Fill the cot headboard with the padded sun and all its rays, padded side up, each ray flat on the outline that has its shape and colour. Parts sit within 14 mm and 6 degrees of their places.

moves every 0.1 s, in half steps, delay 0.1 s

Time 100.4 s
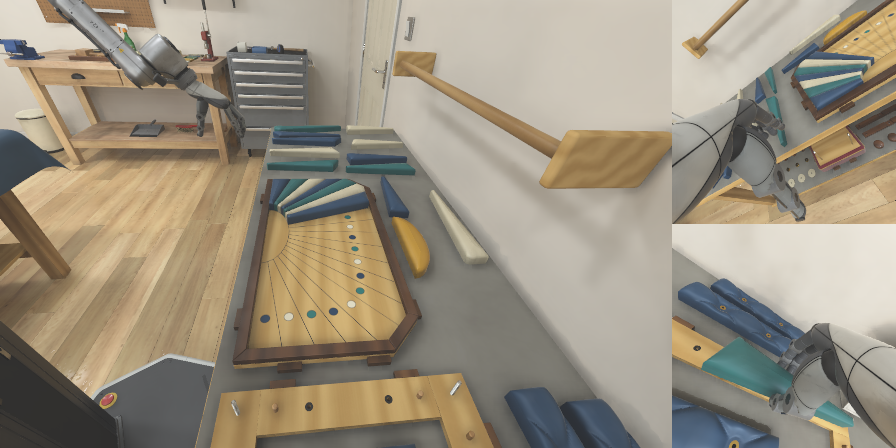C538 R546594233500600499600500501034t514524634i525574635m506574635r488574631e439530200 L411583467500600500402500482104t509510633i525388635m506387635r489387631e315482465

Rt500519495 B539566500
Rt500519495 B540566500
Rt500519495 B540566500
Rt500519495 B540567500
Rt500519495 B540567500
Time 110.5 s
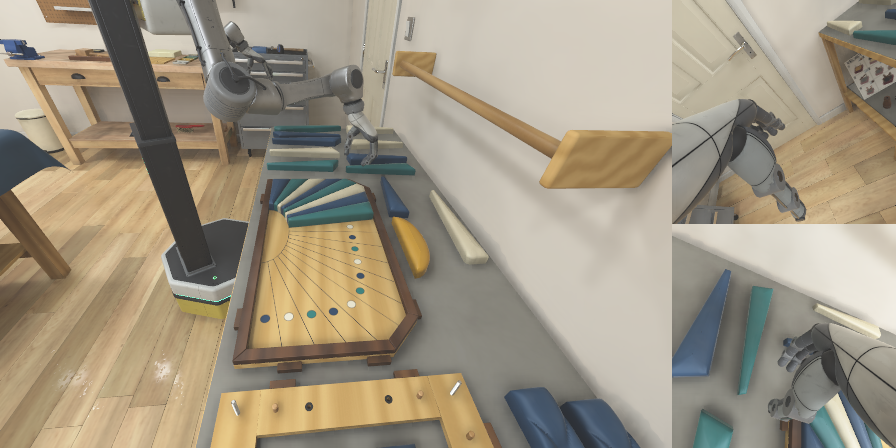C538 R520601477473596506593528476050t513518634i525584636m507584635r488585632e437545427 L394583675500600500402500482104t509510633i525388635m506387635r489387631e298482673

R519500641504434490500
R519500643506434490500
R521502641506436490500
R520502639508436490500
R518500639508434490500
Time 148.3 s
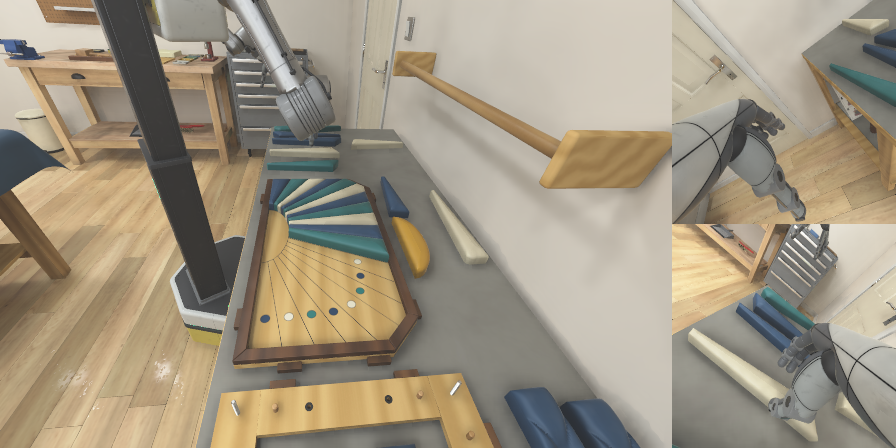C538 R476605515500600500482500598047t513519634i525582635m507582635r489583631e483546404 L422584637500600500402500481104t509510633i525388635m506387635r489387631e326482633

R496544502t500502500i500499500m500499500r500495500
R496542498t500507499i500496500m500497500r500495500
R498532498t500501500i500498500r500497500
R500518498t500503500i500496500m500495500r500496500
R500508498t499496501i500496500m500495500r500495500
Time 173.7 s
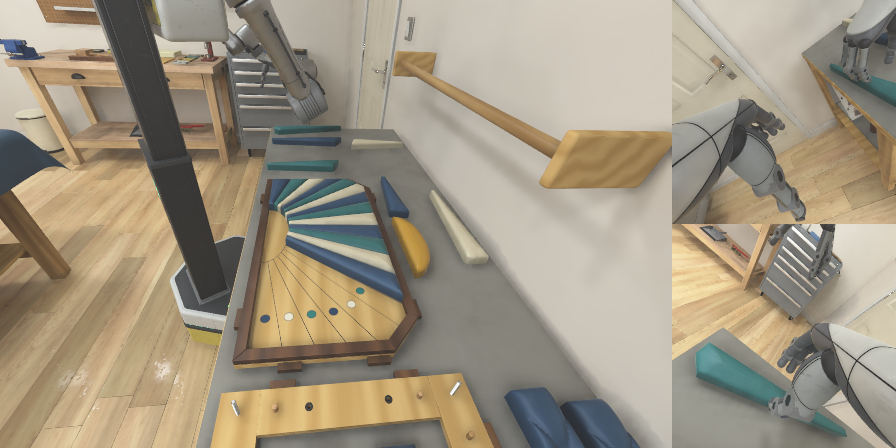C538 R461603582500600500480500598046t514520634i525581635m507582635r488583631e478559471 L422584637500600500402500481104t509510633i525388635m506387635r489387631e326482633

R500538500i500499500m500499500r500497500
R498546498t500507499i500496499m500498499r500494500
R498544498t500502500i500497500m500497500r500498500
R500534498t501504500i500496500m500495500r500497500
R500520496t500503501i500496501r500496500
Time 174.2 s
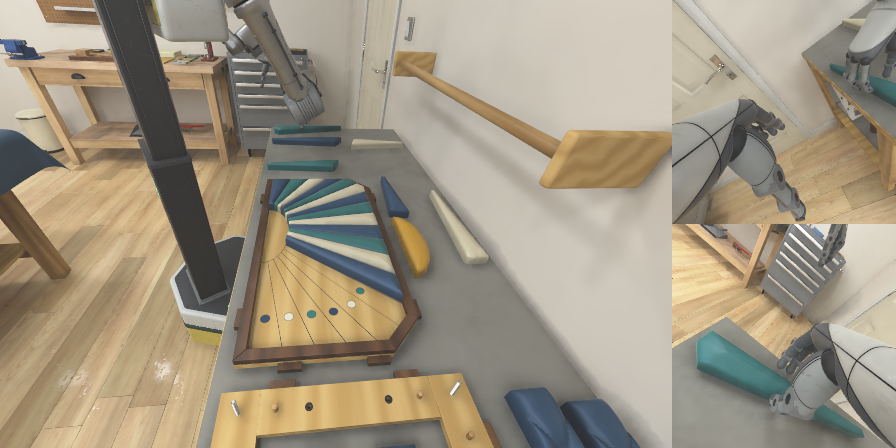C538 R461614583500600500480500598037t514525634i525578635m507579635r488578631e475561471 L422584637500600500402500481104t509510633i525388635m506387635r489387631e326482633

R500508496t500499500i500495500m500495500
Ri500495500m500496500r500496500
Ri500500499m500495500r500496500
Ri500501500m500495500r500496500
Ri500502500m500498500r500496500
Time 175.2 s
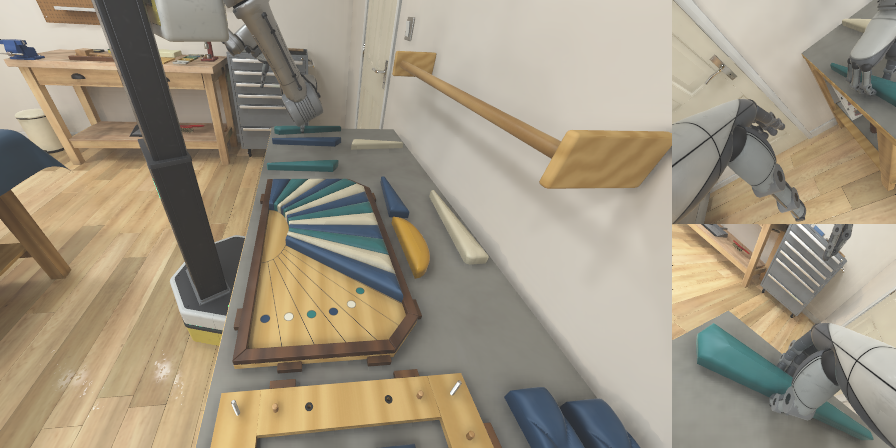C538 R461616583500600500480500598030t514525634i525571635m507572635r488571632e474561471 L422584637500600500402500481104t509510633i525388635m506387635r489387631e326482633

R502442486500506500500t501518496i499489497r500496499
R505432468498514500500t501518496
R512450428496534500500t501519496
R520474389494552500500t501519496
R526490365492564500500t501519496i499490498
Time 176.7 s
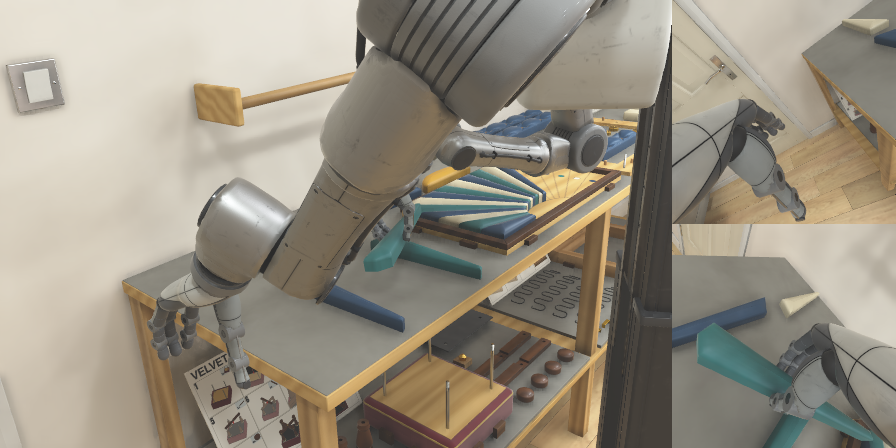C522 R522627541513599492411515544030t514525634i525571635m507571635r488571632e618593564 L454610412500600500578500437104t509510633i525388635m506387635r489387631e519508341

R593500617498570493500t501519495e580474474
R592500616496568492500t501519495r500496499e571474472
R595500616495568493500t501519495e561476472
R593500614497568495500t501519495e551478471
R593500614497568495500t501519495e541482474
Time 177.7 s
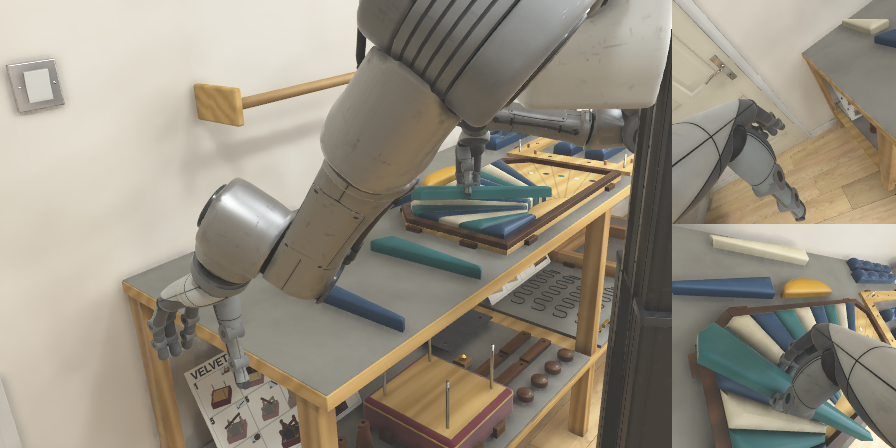C522 R569627600495595470514530594030t514525634i525571635m507571635r488571632e647583552 L454610412500600500578500437104t509510633i525388635m506387635r489387631e519508341

R597500615494568501500t500519495e488506516
R597500613496568502500t500519495e483506525
R598502611496570502500t500519495e480508532
R596502611496568502500t500519495e476506543
R594502610498568503500t500519495e475502551
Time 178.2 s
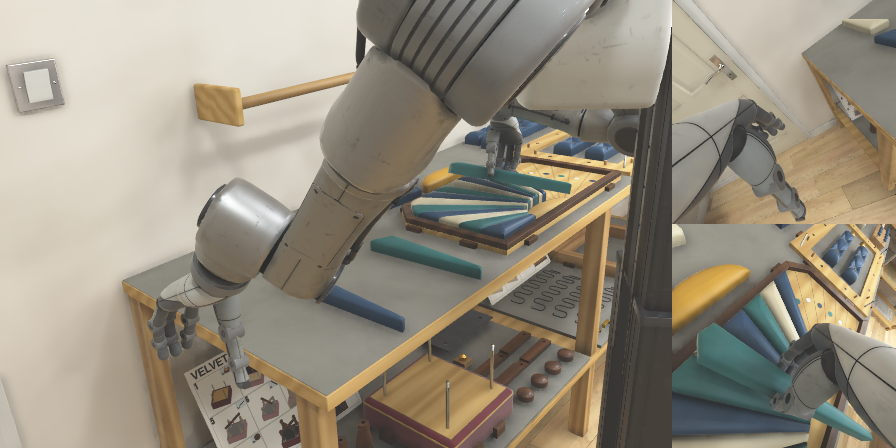C522 R593627630474593474565537567030t514525634i525571635m507571635r488571632e644584557 L454610412500600500578500437104t509510633i525388635m506387635r489387631e518508341

R594500607499568504500t500519495e474500559
R590500602499566504500t500519495r501495498e473496563
R580500589499558504500t500519495e476492563
R569500575500548503500t500519495e479488555
R551500555502536501500t500519496m499495499r500497499e485490542
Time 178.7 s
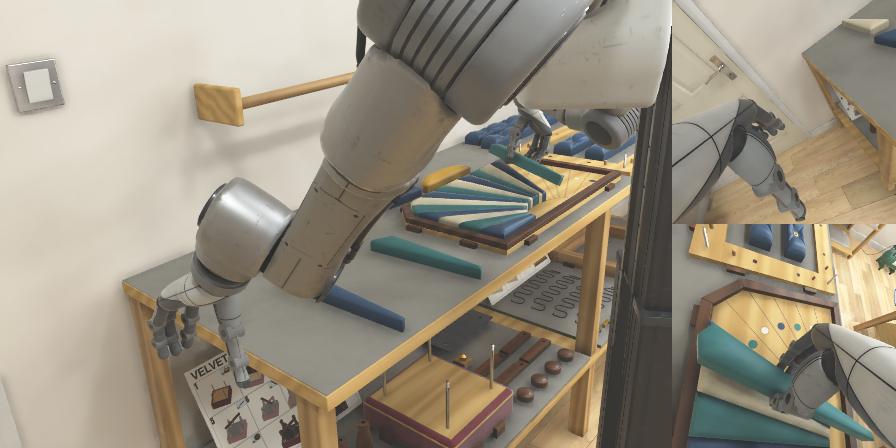C522 R615627658458590490588543519030t514525634i525571635m507571635r489570631e637583573 L454610412500600500578500437104t509510633i525388635m506387635r489387631e518508341

R534500534500524500500t500519496
R518500516501512498500t500519495
Rt500519495
R503500500t500519495
Rt500519495
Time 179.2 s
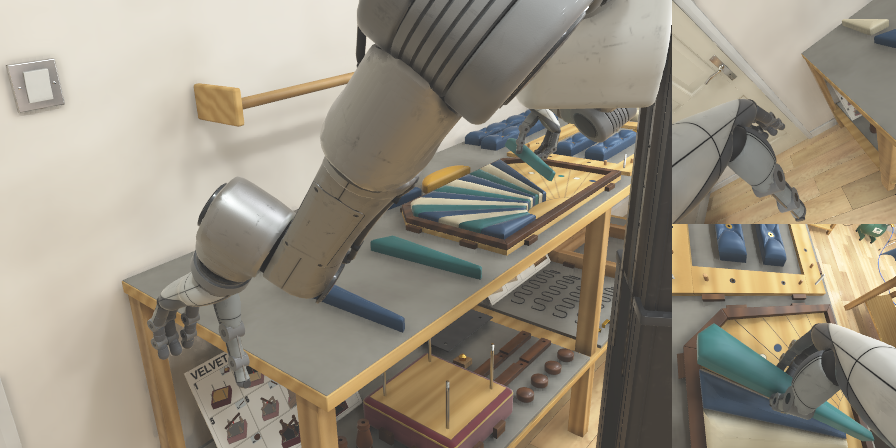C522 R622627666457590499590544502030t514525634i525571635m506571635r489570631e635581579 L454610412500600500578500437104t509510633i525388635m506387635r489387631e518508341

Rt500519495
R503498500t500519495
Rt500519495
Rt500519495
Rt500519495
R504498498t500519495
Rt500519495
Rt500519495
R501508498t500519495
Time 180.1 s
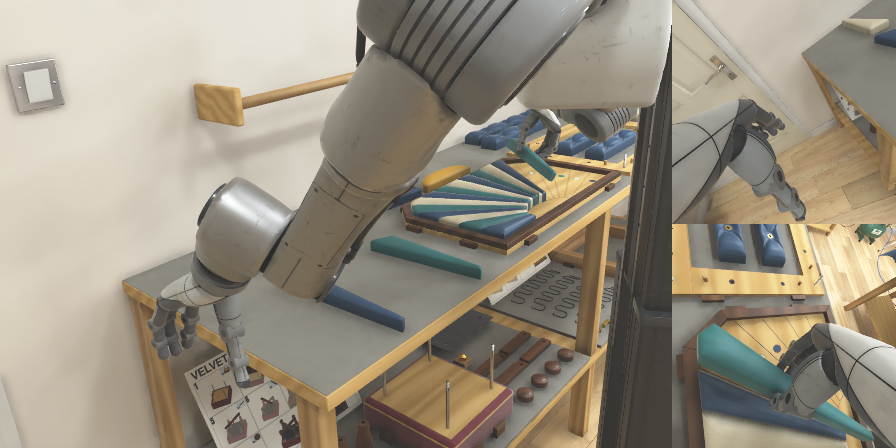C522 R623627666457590499590543502030t514525634i525571635m506571635r489570631e635581579 L454610412500600500578500437104t509510633i525388635m506387635r489387631e518508341

R501522498503498500500t500519495
R503534500t499517496i499492498m500496498
R503538500t499515497r500497499
R500534500501500498500t499514497i499493498m500497499
R500528500t499513497
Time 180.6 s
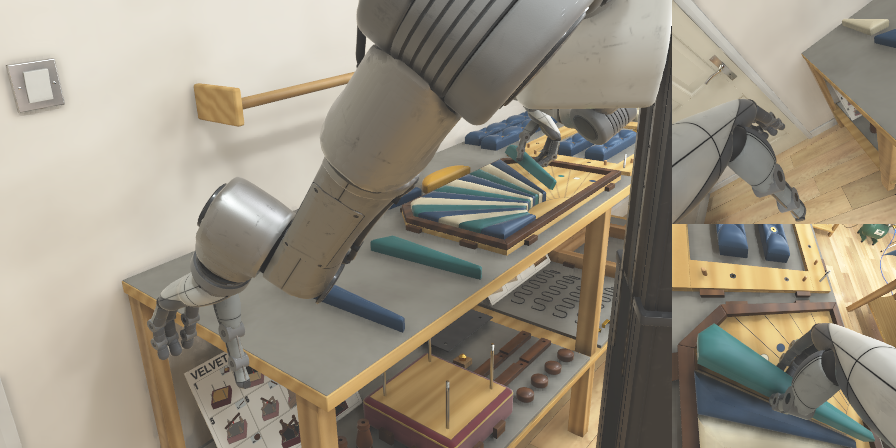C522 R623634666457590499590543503030t514525634i525571635m506571635r489570631e634582578 L454610412500600500578500437104t509510633i525388635m506387635r489387631e518508341

R500520503t499507499i500497499m500498500r500499500
R500512503t500501500i501500500m500499500r500500501
Rt500499500i500501500m500501500r500501500
hold
R500496500500500503500i499501500m500501500r500501499
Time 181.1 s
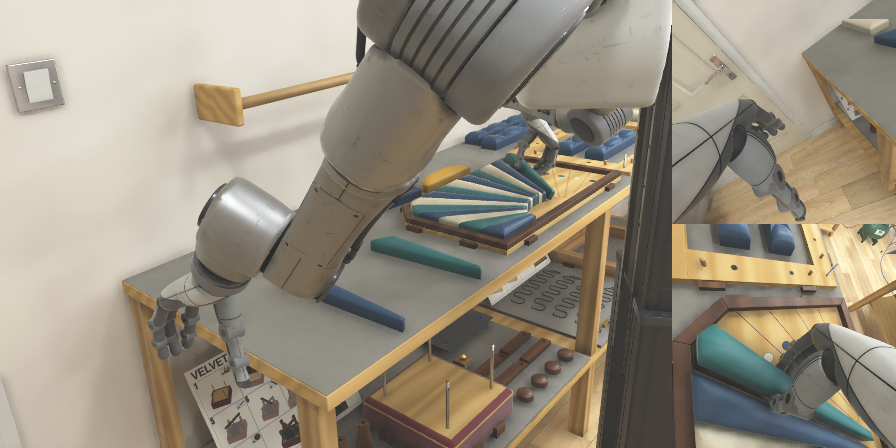C522 R623639667458591500591542504033t514523634i525572635m506572636r489571632e633583578 L454610412500600500578500437104t509510633i525388635m506387635r489387631e518508341

R500494500499502504500t500499500i500501500m500501500r500502500
R500492500499504504500t499496500i500505500m500505500r500505500
R500492503498508506500t499495500i500508500m500508500r500509500
R499494504498510509500t500498500i500507500
R498496503499508507500
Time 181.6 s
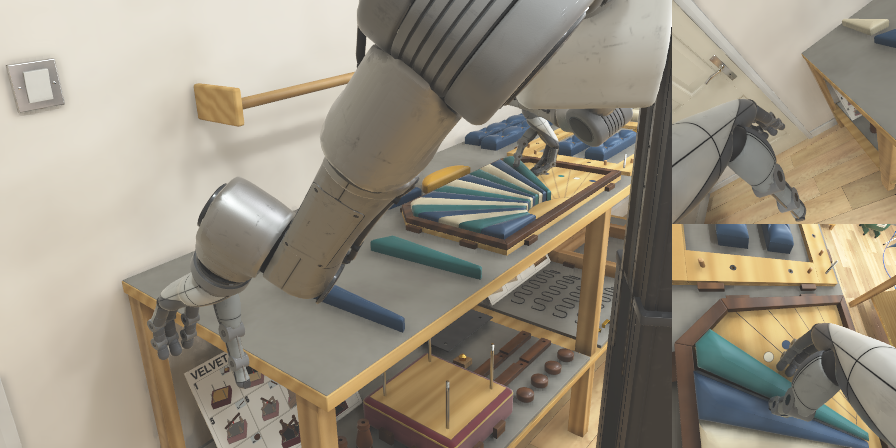C522 R622637667455589501589545500041t513520634i524577636m506577636r489577631e632583579 L454610412500600500578500437104t509510633i525388635m506387635r489387631e518508341

R495496503499504504500
R490496503499502502500t500501500
R489496504
R492498504
R496500502
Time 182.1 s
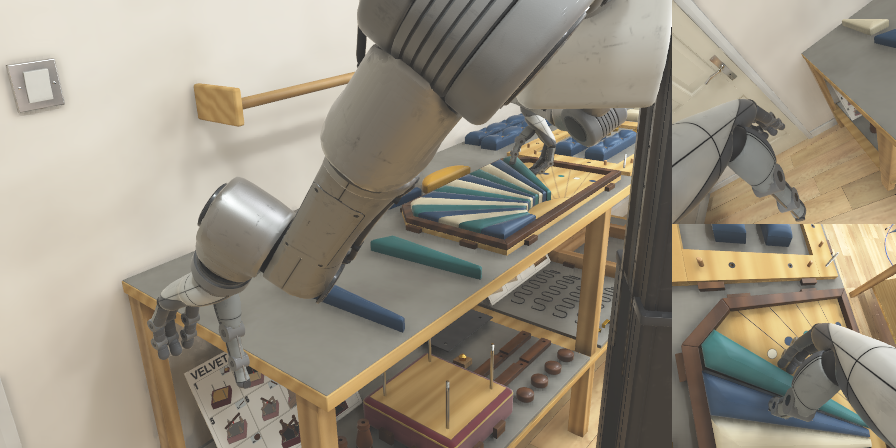C522 R620636669452587502587548496045t514520634i525581636m506581636r489581631e630583580 L454610412500600500578500437104t509510633i525388635m506387635r489387631e518508341

hold
R500500500
hold
hold
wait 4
R501484498
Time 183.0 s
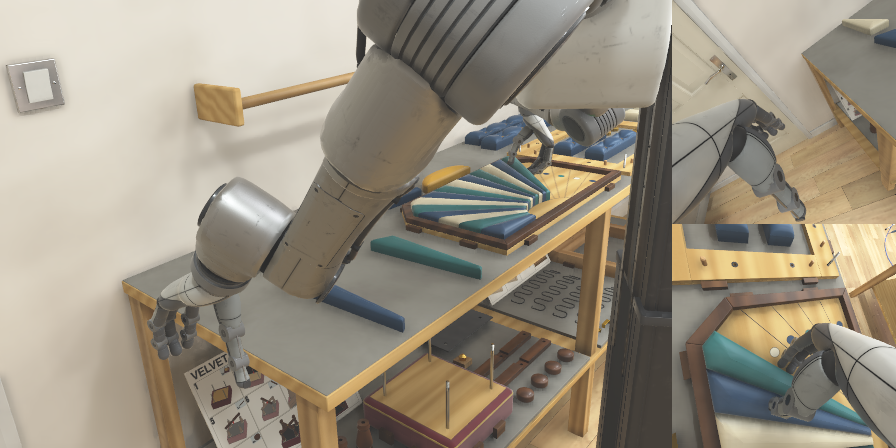C522 R619636669452587502587548496045t514520634i525581636m506581636r489581631e630583581 L454610412500600500578500437104t509510633i525388635m506387635r489387631e519508341

R500468500500498500500t500499500i500501500m500501500r500502500
R490456503500488497500t500497500i500503500m500503500r500503500e515490510
R474454507499474494500t500499500i500501500m500501500r500501500
R450466512502454491500t499496500i500504500m500504500r500503500
R429484515503438490500t500499500i500501500m500501500r500501500
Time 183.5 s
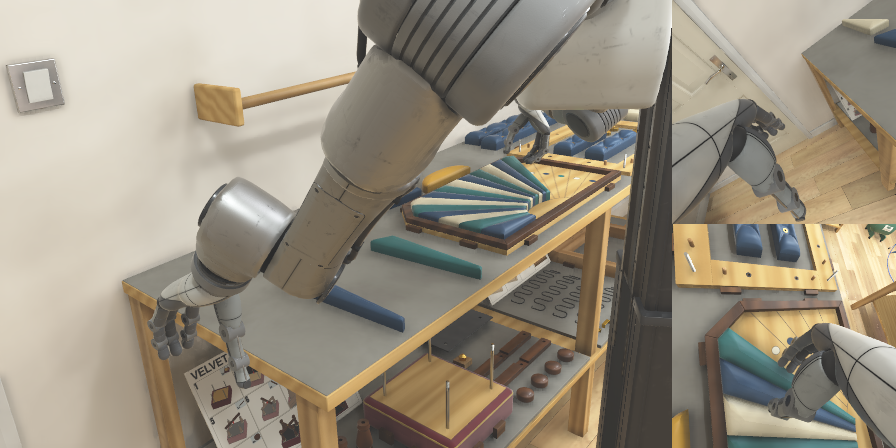C522 R615627670455589496589545508048t513519634i525583636m506583636r489583631e632582583 L454610412500600500578500437104t509510633i525388635m506387635r489387631e519508341

R417496518504432488500t499496500i500504500m500504500r500504500
R414500519504430488500t500499500i500501500m500501500r500501500
R414502516509428489500t499496500i500504500m500504500r500504500e498480532
R414502516510428490500t500499500i500501500m500501500r500501500
R413502513512428492500t499496500i500504500m500504500r500504500
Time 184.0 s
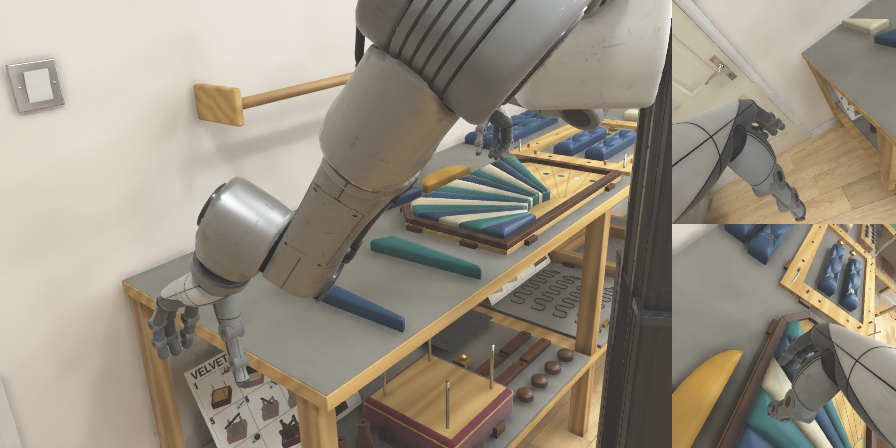C522 R593627674476594477570533563057t513515634i525587636m506587636r489587631e631577591 L454610412500600500578500437104t509510633i525388635m506387635r489387631e519508341

R412502512512428494500t500499500i500501500m500501500r500501500
R410502513514428496500t499496500i500504500m500504500r500504500
R412502515514428498500t500499500i500501500m500501500r500501500
R413504513514428501500t499496500i500504500m500504500r500505500e497482526
R414502511516428502500t500498500i500501500m500501500r500502500e497480526
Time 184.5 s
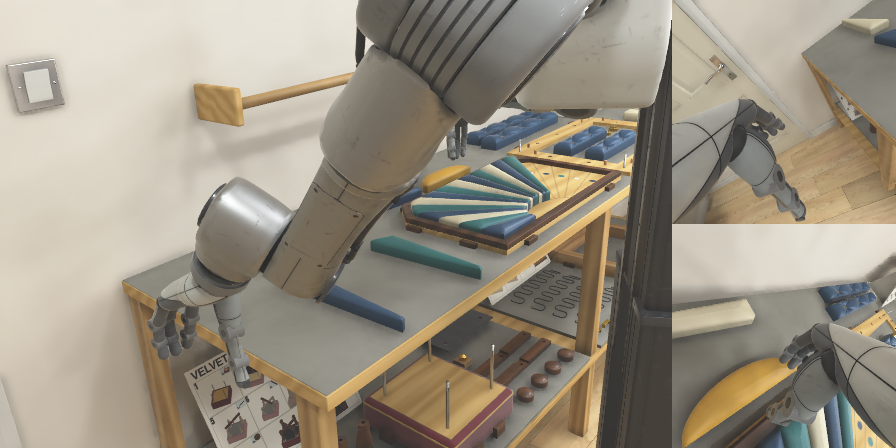C522 R570628678498598479516521596063t512511634i525591636m506591636r489591631e629573598 L454610412500600500578500437104t509510633i525388635m506387635r489387631e519508341

R416502510516428505500t499495500i500505500m500505500r500505500e495480526
R414502511515428507500t499493500i500507500m500507500r500506500e490478528
R417502511514430508500t499491500i500510500m500510500r500509500
R422502512513434510500t498490500i500510500m500511500r500511500
R433500511511442511500t498489500i500510500m500511500r500510500
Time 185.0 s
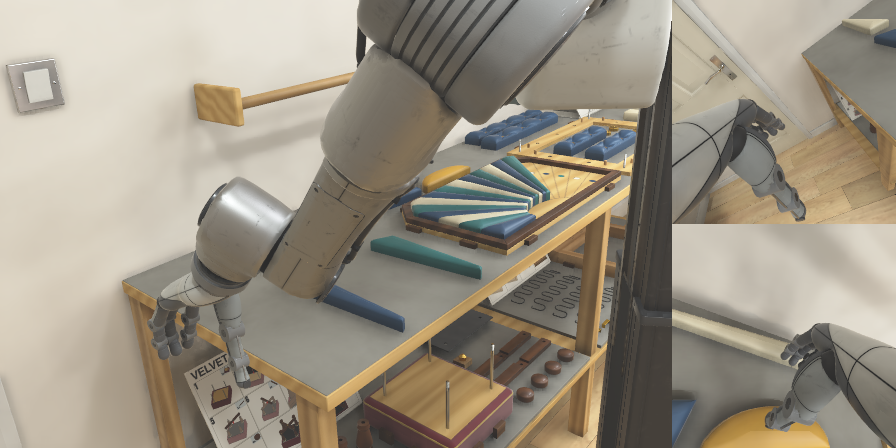C522 R547630681505600493452508587083t511502634i525601636m506601636r489601631e626567606 L454610412500600500578500437104t509510633i525388635m506387635r489387631e519508341

R447500509510452510500t498490499i500507500m500510500r500509500
R462500506507466508500i500506499m500507499r500507500
R475498503502478507500
R489496501502488504500
R497496500500496503500
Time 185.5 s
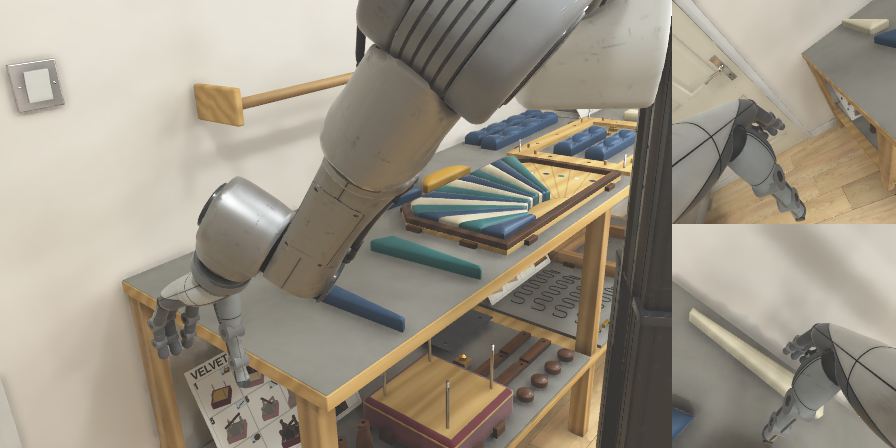C522 R536630683501600500425501566104t509491633i525612635m506613635r489613631e622561613 L454610412500600500578500437104t509510633i525388635m506387635r489387631e519508341

hold
hold
R499512502
R498526503
R498538503
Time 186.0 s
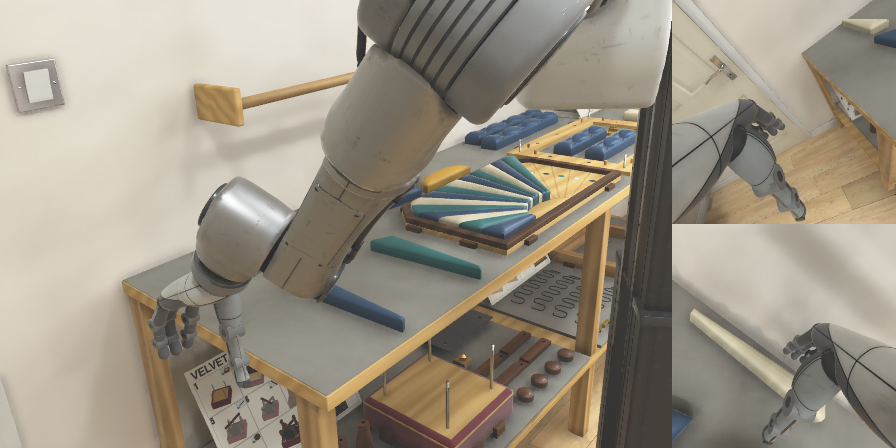C522 R535632684500600500425500566104t509490633i525612635m506613635r489613631e621561614 L454610412500600500578500437104t509510633i525388635m506387635r489387631e519508341

R498544503t500501500i500499500m500498500r500498500
R500542500
R501532498t501504501i500496501
R503518500t501506501i500493501m500495501r500496500
R503506500t501506500m500494500r500495500
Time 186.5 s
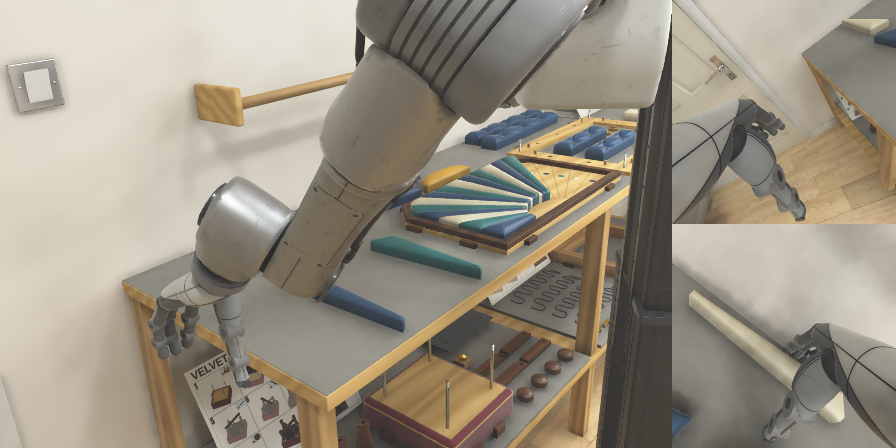C522 R535643684500600500425500566101t509493634i525609635m506611635r489611631e616565612 L454610412500600500578500437104t509510633i525388635m506387635r489387631e519508341

R501500498t501504500r500495500
Rt501503500i500497500m500495500r500495500
Rt501505500i500497499m500495500r500495500
Rt501505500i500497499m500495500r500495500
Rt501505500i500496500m500495500r500495500
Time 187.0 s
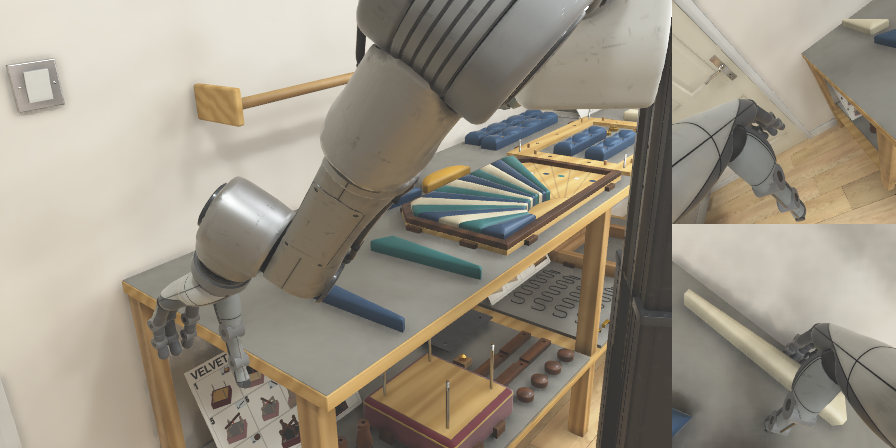C522 R535643684500600500425500566085t510501634i525602635m506602635r489603631e616566612 L454610412500600500578500437104t509510633i525388635m506387635r489387631e519508341

Rt501505500i500494500m500495500r500495500
Rt501505500i500493500m500495500r500495500
Rt501505500m500495500r500495500
Rt501505500i500494500m500495500r500495500
Rt501505500i500494500m500495500r500495500
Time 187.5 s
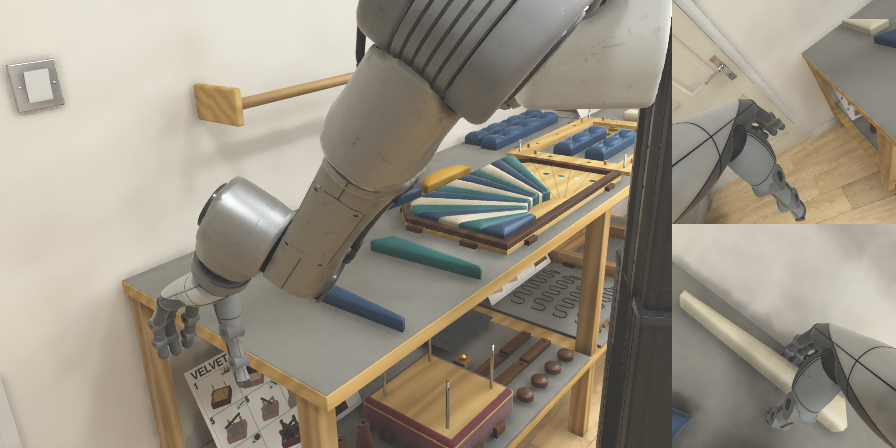C522 R535643684500600500425500566070t512508634i525594635m506595635r489595631e616566612 L454610412500600500578500437104t509510633i525388635m506387635r489387631e519508341

Rt501505500i500494500m500495500r500495500
Rt501505500i500495500m500495500r500495500
Ri500495500m500495500r500495500
Rt501504500i500495500m500495500r500495500
Rt501504500i500495500m500495500r500495500
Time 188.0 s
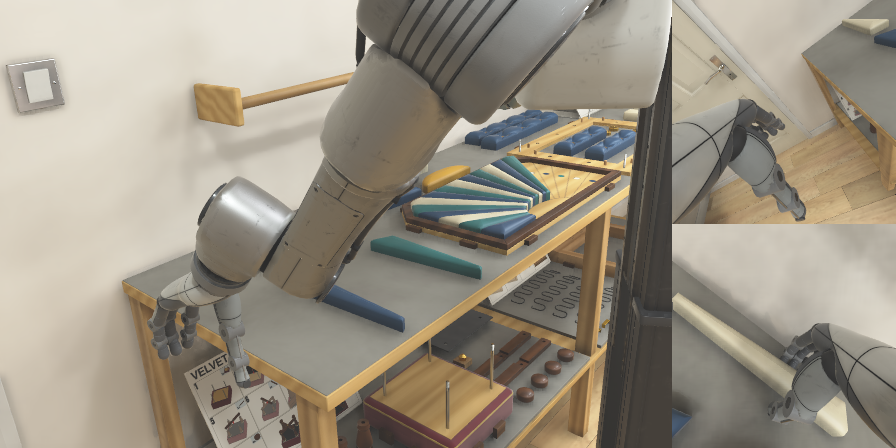C522 R535643684500600500425500566055t513515634i525586635m506587635r489587631e616566612 L454610412500600500578500437104t509510633i525388635m506387635r489387631e519508341

Ri500495500m500495500r500495500
Rt501503500i500496500m500495500r500495500
Rt501504500i500496500m500495500r500495500
Ri500496500m500495500r500495500
Rt501503500i500496500m500495500r500495500
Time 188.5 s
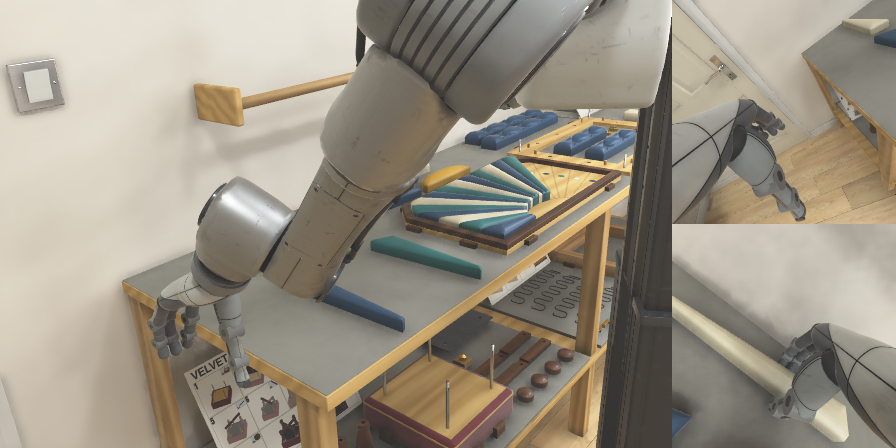C522 R535643684500600500425500566042t514521634i525579635m506579635r489579631e616566612 L454610412500600500578500437104t509510633i525388635m506387635r489387631e519508341

Rt500503500i500496500m500495500r500495500
Rt500503500i500496500m500495500r500495500
Rt500503500i500496500m500495500r500495500
R501490498t500499500i500496500m501500500r499500500
R501474498i500496500r500501500
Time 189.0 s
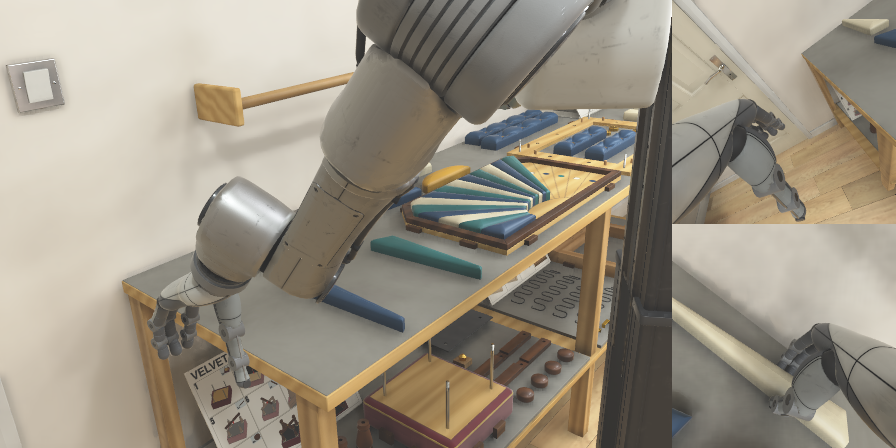C522 R535643684500600500425500566035t514522634i525573635m506573636r489573632e616566612 L454610412500600500578500437104t509510633i525388635m506387635r489387631e519508341

R506452499502498501500t500505500i500499500m500498500r500499500
R511434499502496501500t501513498i500497499m500495499
R545438492505482507500t502519496i499493498m500493498r500497499
R588454485513460513500t501518496i499490498m500493498r500497499
R609474482513454516500t499496502i500500501m500498501r500496500
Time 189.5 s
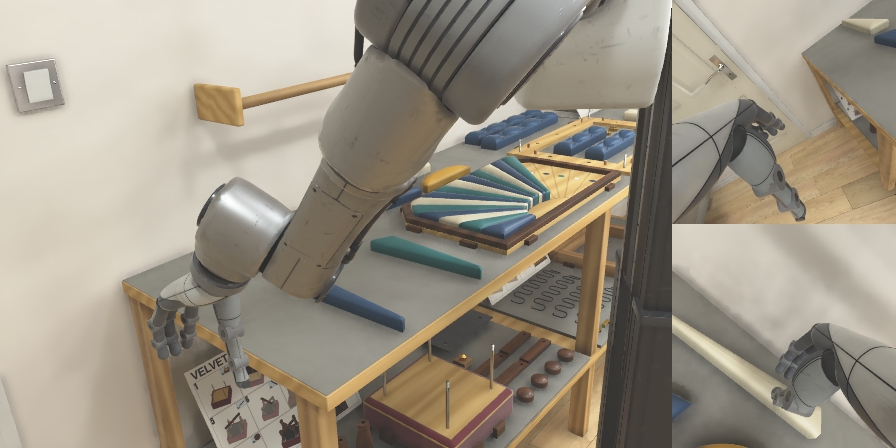C522 R540630683497600504419495558015t516536632i524567634m507568634r489571631e625559614 L454610413500600500578500437104t509510633i525388635m506387635r489387631e519508341

R603486482509464515500t499493503i501500501m500498501r500496501
R595494483504472511500t499495503i501500501m500497501r500496500e555400518
R600498483504476508500t500502501m500495500r500495500e557462479
R613496477504476508500t501504500i500497500m500495500r500495500e569524435
R629494472503476510500t501505500i500497500m500495500r500495500e570550415
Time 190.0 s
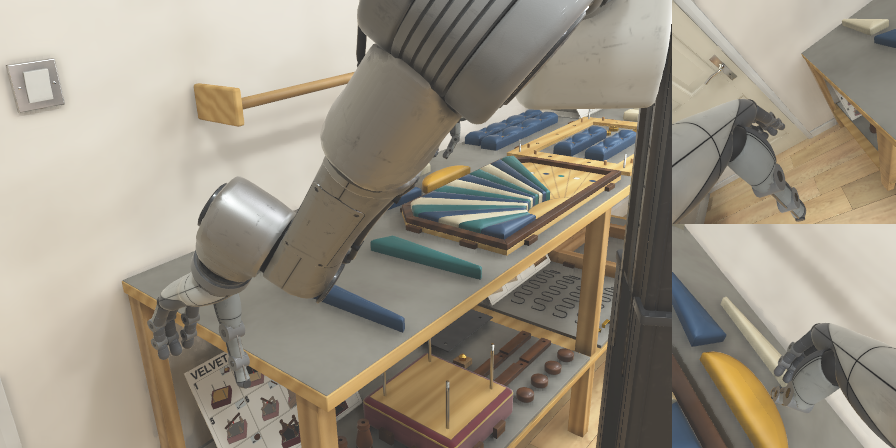C522 R567627679485598509406482530013t516534634i525564635m507563635r489565631e647537615 L454610413500600500578500437104t509510633i525388635m506387635r489387631e519508341

R638496471503478510500t501505500i500497500m500495500r500495500e557544418
R638498471503480510500i500496500m500495500r500495500e543532432
R635500471501480508500t501504500i500496500m500496500r500495500e532522446
R632502472501480508500t501504500i500496500r500496500e522516459
R628502474501482508500t501504500i500496500e515510474
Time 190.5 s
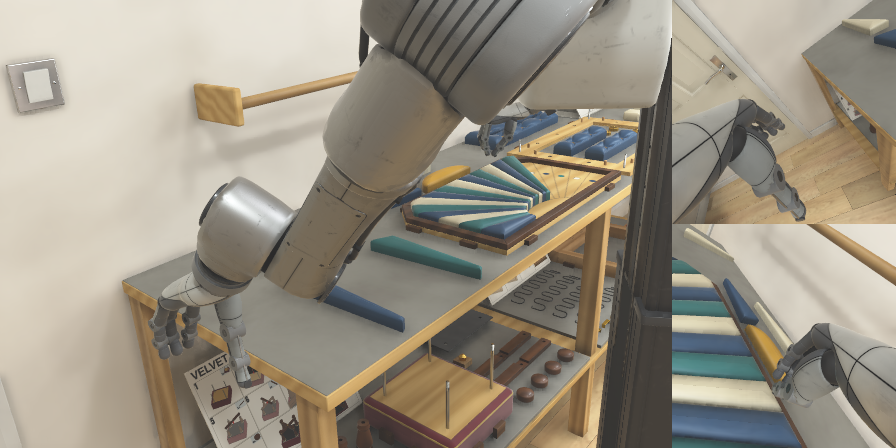C522 R601626671475596509404474511000t517541634i525559635m507556635r489557631e662546595 L454610412500600500578500437104t509510633i525388635m506387635r489387631e519508341

R618502476499484507500t501504500i500497500e508504486
R601500478499486507500t500504498i499498499m500498499e501500498
R578500482499488504500t501511496i499495498m500496498
R556502488499492502500t502517493i498491496m499495497
R533502493499496502500t501509497i499495498m499497499
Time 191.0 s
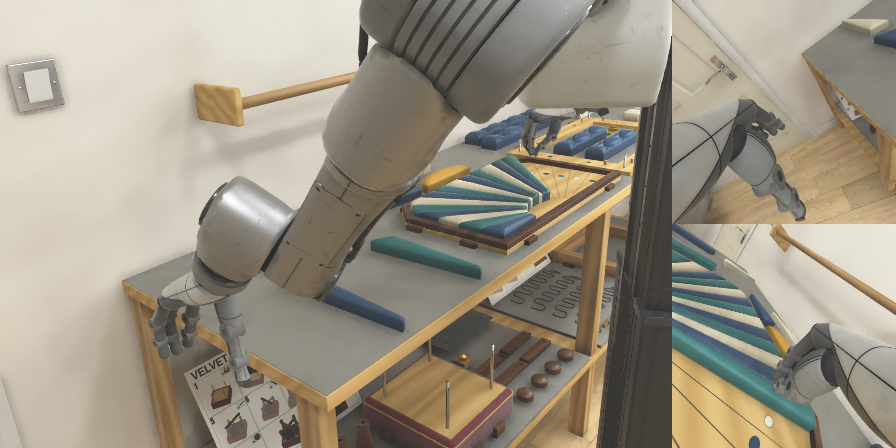C522 R627626666468595506405468498000t518545633i525556635m507554635r489556631e664547590 L454610412500600500578500437104t509510633i525388635m506387635r489387631e518508341

R515500497t500501500i499499500m499500500
Rt500501500
Rt500501500i500499500m501500500
Ri500498499
R497500498500498497500
R490500500499496492500t500499500i500501500m500503500r500503500
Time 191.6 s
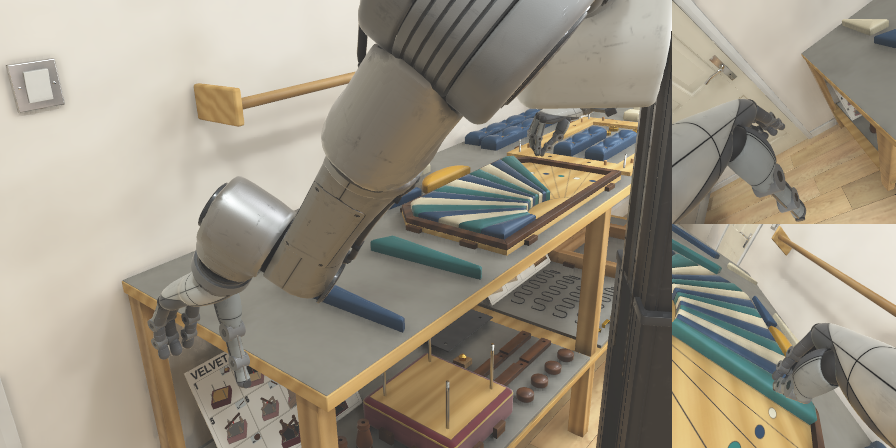C522 R630626665467594506405467497000t518545634i525557635m507554635r489556631e664547591 L454610412500600500578500437104t509510633i525388635m506387635r489387631e518508341

R479500501498494483500t499497500i500503500m500505500r500504500
R468500502497490475500t499493500i500507500m500509500r500508500
R460502502496488469500t499496500i500503500m500504500r500503500
R459502501496488469500t499495500i500505500m500505500r500505500
R464500500498490473500i500502500
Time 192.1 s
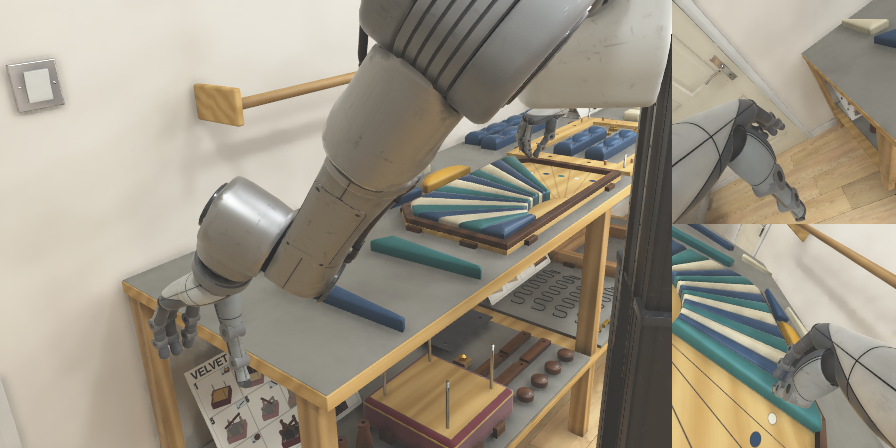C522 R624627666484599501402484491006t517540634i525562635m507562635r489562631e664543595 L454610412500600500578500437104t509510633i525388635m506387635r489387631e518508341

R473500499501492480500t499495500i500505500m500506500r500506500
R486500499500494487500t499492500i500508500m500508500r500508500e496480518
R496498499t498490500i500510500m500510500r500510500
Rt498489500i500511500m500511500r500511500
Rt498489500i500511500m500511500r500511500
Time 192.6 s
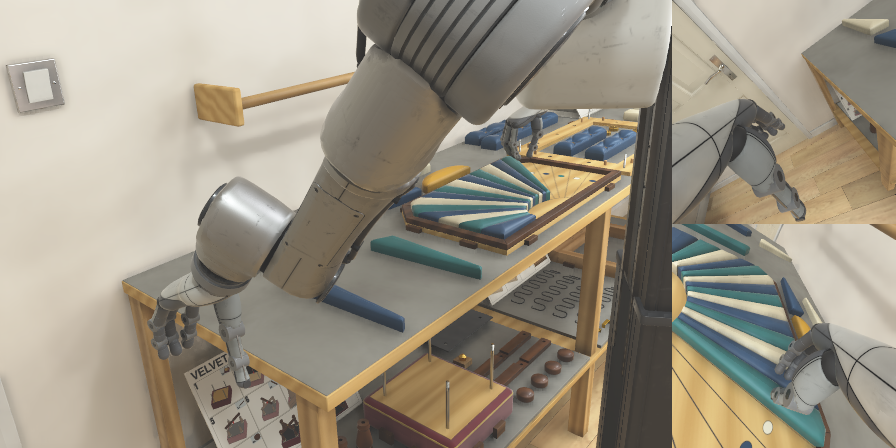C522 R619628666501600500401501484024t515531634i525570635m507571635r489571631e663537600 L454610412500600500578500437104t509510633i525388635m506387635r489387631e518508341

Rt498491500i500509500m500509500r500509500
Ri500506500
hold
R497498500
R482498504500504500500
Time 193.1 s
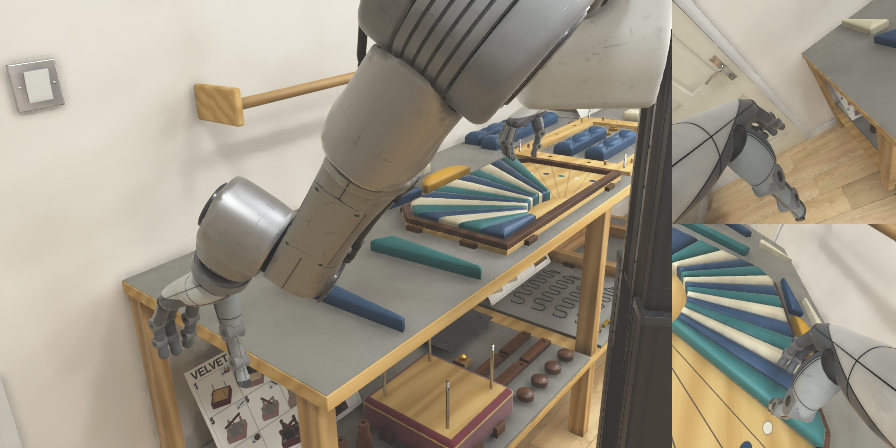C522 R619628666500600500401500484048t513519634i525583635m507583635r489584631e663537600 L454610412500600500578500437104t509510633i525388635m506387635r489387631e518508341

R464500507500510500500
R440500511500516500500
R419500515500522500500
R395500519502530501500e477498525
R379500524502534501500
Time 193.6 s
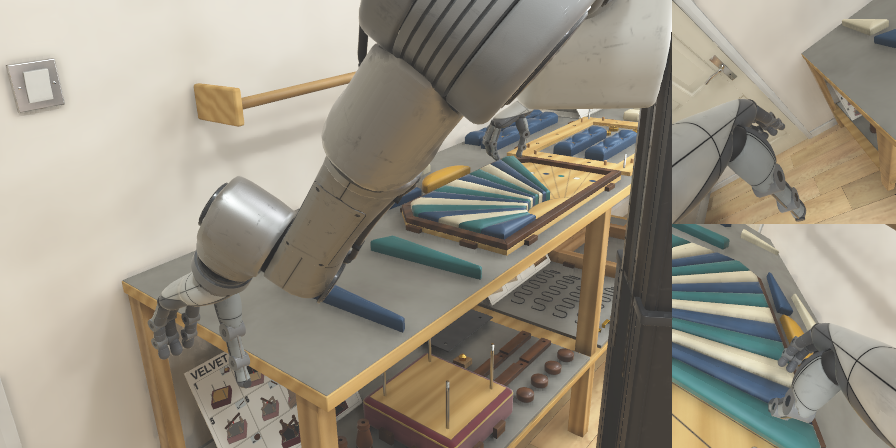C522 R606628668501600499400501496048t513519634i525583635m507583635r489584631e660538602 L454610412500600500578500437104t509510633i525388635m506387635r489387631e518508341

R369500527502536501500
R364502527502538501500
R365502526502538501500
R365502526503536502500
R366502524503536502500e426562516
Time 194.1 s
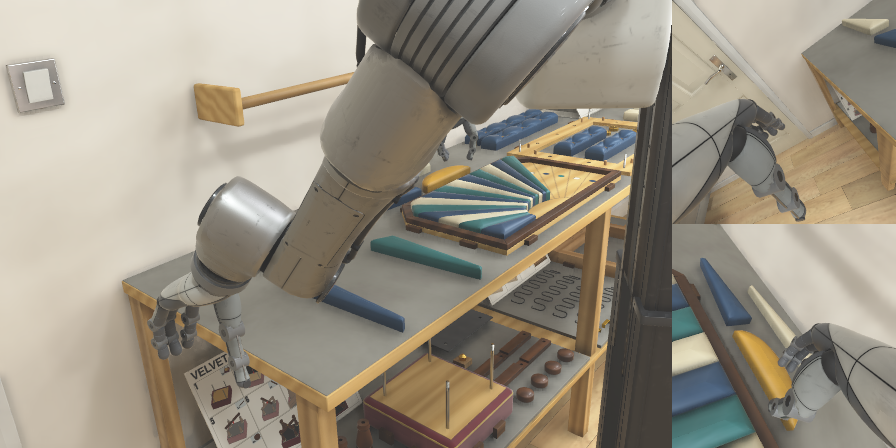C522 R572629676501600498404502529048t513519634i525583635m507583635r489584631e648538614 L454610413500600500578500437104t509510633i525388635m506387635r489387631e518508341

R373502525504536501500e420584501
R390502523504532501500e418582494
R410502518504526501500
R434502512502518501500
R458502508502512501500
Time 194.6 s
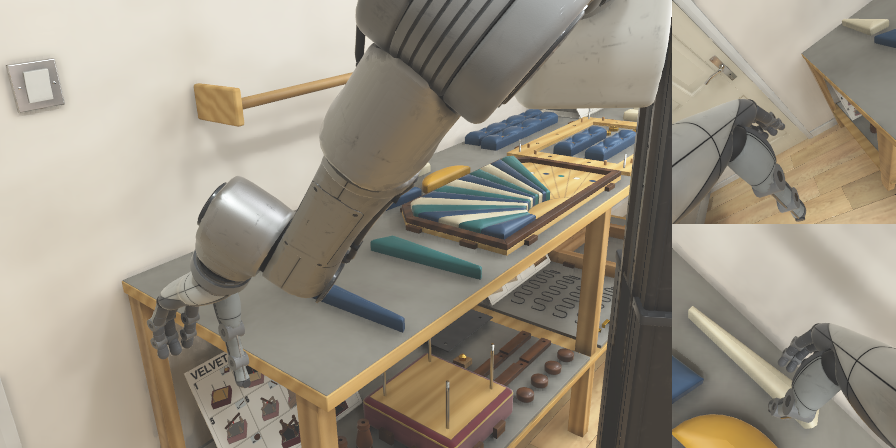C522 R541630682500600499417501555048t513519634i525583635m507583635r489584631e627555616 L454610413500600500578500437104t509510633i525388635m506387635r489387631e519508341

R482500504
R497500500503502500500
hold
hold
R502510497t500501500i500499500m500499500r500499500
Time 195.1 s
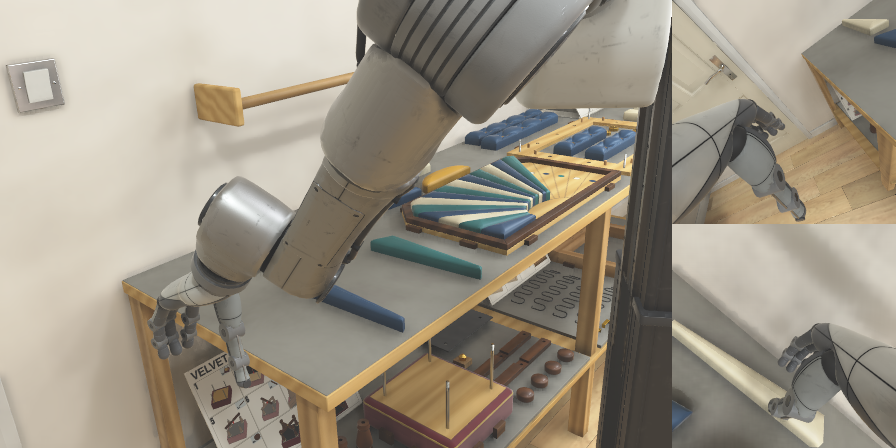C522 R535630684500600500420500560048t513519634i525583635m507583635r489584631e622559615 L454610412500600500578500437104t509510633i525388635m506387635r489387631e519508341

R502524497t500503500r500498500
R502536497i500500501m500501500r500497500
R503540500t501507499i500498500m499500500r500495500
R504540498t500501500i500499500m500499501r500499500
R501532498t500503500i500495499m500496500r500497500
